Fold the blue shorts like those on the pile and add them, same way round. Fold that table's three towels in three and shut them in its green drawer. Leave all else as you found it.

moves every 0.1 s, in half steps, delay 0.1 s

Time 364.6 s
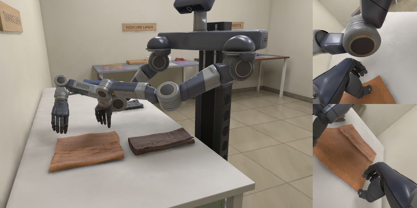C517 R383611520486599494535500406036t515522625i521573625m504573625r488573622l472575609e447587557 L434611535500600500535501406036t515479624i521428625m504428625r488427621l473425609e511563477

R506542492 L515544489
R504538495 L508540494
R504524498 L506524500
L503506503e496492502
Le496490502
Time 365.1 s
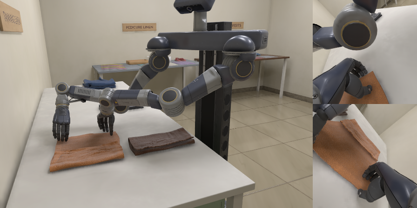C517 R384620519485599495535500407036t515522625i521573625m504573625r488573622l472575609e450590557 L437620533500600500535500406036t515479624i521428625m504428625r488427621l473425609e514567477

hold
hold
hold
R502500501 L503502500
R502504501 L503504500
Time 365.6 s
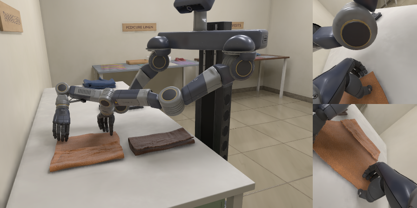C517 R384620519485599495535500407036t515522625i521573625m504573625r488573622l472575609e450590557 L437620534500600500535500406036t515479624i521428625m504428625r488427621l473425609e513566477

R502504501 L504506501
R503504500 L503506500
R503506500 L503506500
L503508500
R502504501i500500501
